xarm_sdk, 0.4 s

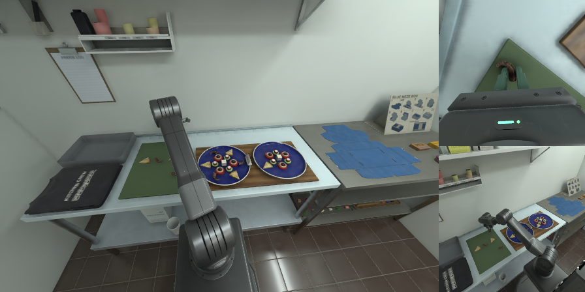R 743 170 37, 1 0 -100, -77 -64 0, 18. Base. Head -7 42. Camera -83 -9 718, 74 -9 -67, -12 -99 0
arm.set_servo_cartesian([743.0, 169.5, 37.1, -179.9, -0.4, -50.1])
arm.set_gripper_position(139)
base.move(0.0, 0.0, 0.0)
head.move(-6.9, 42.0)

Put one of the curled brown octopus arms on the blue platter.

arm.set_servo_cartesian([731.3, 127.3, 91.5, -180.3, 0.0, -50.1])
arm.set_gripper_position(123)
base.move(0.0, 0.1, 0.0)
head.move(-6.8, 42.0)
